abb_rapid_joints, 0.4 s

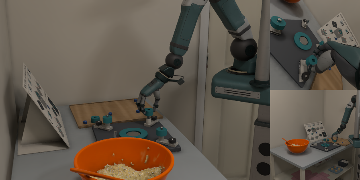R joints -45 26 136 -20 -11, 365 316 90, 9 -7 -99, 59 80 0, 33, tips 15 22 124, 24 70 125, 7 69 126. Torso joints 712. Base. Camera -313 1591 606, 48 -83 -28, -86 -50 0
MoveAbsJ [-44.9,25.8,136.4,-19.9,-10.8], vmax, fine, tool0;
g_MoveTo 32.8;
Set_thumb [15.2,21.6,124.2];
Set_index [24.4,69.8,125.3];
Set_middle [6.6,69.1,125.8];
Set_torso [712.3];
Set_base [0.0,0.0,0.0];

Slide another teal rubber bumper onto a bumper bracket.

MoveAbsJ [-45.2,28.7,136.1,-22.6,-12.1], vmax, fine, tool0;
g_MoveTo 18.3;
Set_thumb [15.1,28.0,123.2];
Set_index [23.6,65.9,125.3];
Set_middle [6.5,66.4,125.0];
